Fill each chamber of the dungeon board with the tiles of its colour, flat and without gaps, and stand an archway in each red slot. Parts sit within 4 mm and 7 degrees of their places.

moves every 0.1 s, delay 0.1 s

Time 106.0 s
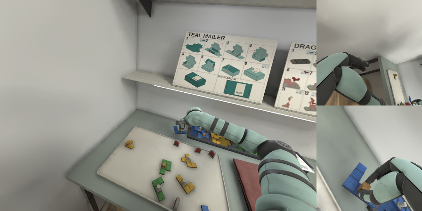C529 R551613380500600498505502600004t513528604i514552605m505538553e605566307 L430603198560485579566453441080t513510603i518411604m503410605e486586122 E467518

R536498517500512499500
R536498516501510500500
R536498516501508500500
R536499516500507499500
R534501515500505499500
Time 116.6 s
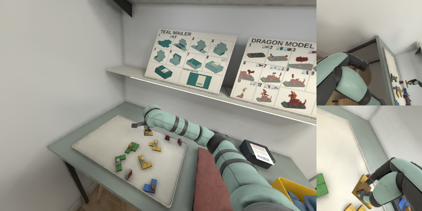C529 R495606361500600500485500599005t513527604i513551605m505538553e570579324 L430603198560485579566453441080t513510603i518411604m503410605e486586122 E467518

hold
hold
R508498501500498500500
R517498503500495500500
R532498507501491500500
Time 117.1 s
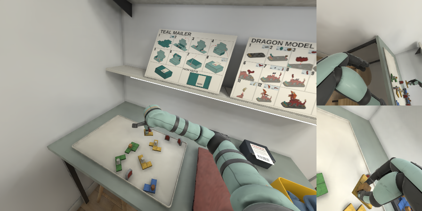C529 R496606362500600500484500599005t513527604i513551605m505538553e572579324 L430603198560485578565453441080t513510603i518411604m503410605e486586122 E467518

R545499511501487500500
R557501514500483500500
R563503515500481500500
R565505516501480500500e548484467
R565507516501480499500e537490469
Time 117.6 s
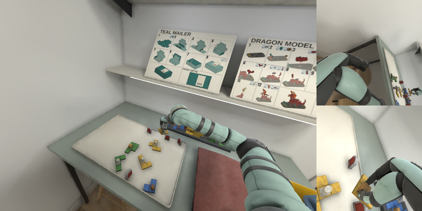C529 R522607368500600500458500591005t513527604i513551605m505538553e598572312 L430603198560485578565453441080t513510603i518411604m503410605e486586122 E467518

R565508516501480499500e528497472
R565509516501480500500e519505478
R565510516501480499500e509513486
R565510516501480499500
R565510516501480499500
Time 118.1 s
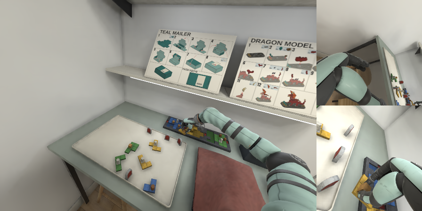C529 R559612378499600502427498568005t513527604i513551605m505538553e611573299 L430603198560485578565453441080t513510603i518411604m503410605e486586122 E467518

R562510515501481499500
R551509512501484499500
R538509509500487498500
R522506505500491498500
R509503501
